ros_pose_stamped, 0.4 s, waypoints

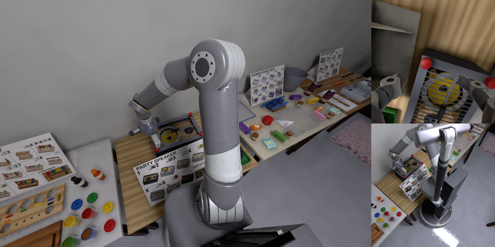R 497 176 265, 0 0 -100, 95 31 0, 92, tips 0 -60 176, 30 122 159, 0 55 178, -30 123 159. Base. Camera 13 132 942, 61 -21 -77, -32 -95 0
pose: {position: {x: 0.4972, y: 0.1760, z: 0.2650}, orientation: {x: 0.586, y: 0.810, z: 0.001, w: 0.001}}
gripper: {position: 0.0921}
thumb: {thumb_x: 0.0000, thumb_y: -0.0600, thumb_z: 0.1757}
index: {index_x: 0.0303, index_y: 0.1224, index_z: 0.1591}
middle: {middle_x: 0.0000, middle_y: 0.0555, middle_z: 0.1783}
ring: {ring_x: -0.0303, ring_y: 0.1230, ring_z: 0.1586}
base: {forward: 0.0000, left: 0.0000, turn_left: 0.000}

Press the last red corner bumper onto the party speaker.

pose: {position: {x: 0.4654, y: 0.1622, z: 0.3129}, orientation: {x: 0.587, y: 0.810, z: 0.000, w: -0.001}}
gripper: {position: 0.0909}
thumb: {thumb_x: 0.0000, thumb_y: -0.0586, thumb_z: 0.1757}
index: {index_x: 0.0303, index_y: 0.1259, index_z: 0.1557}
middle: {middle_x: 0.0000, middle_y: 0.0559, middle_z: 0.1783}
ring: {ring_x: -0.0303, ring_y: 0.1255, ring_z: 0.1561}
